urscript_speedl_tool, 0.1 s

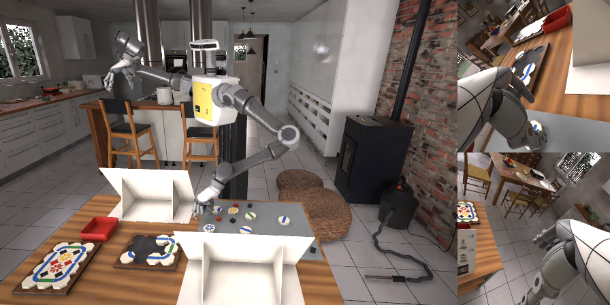R -572 165 1334, 0 100 0, -80 0 -60, 104, tips 9 -10 133, 25 112 135, 7 113 135, -11 113 131. L -114 689 946, -3 100 -2, 80 4 59, 36, tips 13 -15 134, 16 -87 136, 7 -47 80, -11 -44 71. Base. Camera 1609, 0 37 93, 100 -1 0

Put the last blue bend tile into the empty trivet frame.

speedl(in_tool([0.000, 0.000, 0.000, 0.00, 0.00, 0.00]), a=5) # right
rq_move(0) # right
set_thumb([0.000, 0.000, 0.000]) # right
set_index([0.000, 0.000, 0.000]) # right
set_middle([0.000, 0.000, 0.000]) # right
set_ring([0.000, 0.000, 0.000]) # right
speedl(in_tool([0.100, 0.205, 0.000, -0.03, 0.02, 0.10]), a=5) # left
rq_move(167) # left
set_thumb([0.000, 0.000, 0.000]) # left
set_index([0.000, 0.000, 0.000]) # left
set_middle([0.000, 0.000, 0.000]) # left
set_ring([0.000, 0.000, 0.000]) # left
set_base([0.000, 0.000, 0.00])
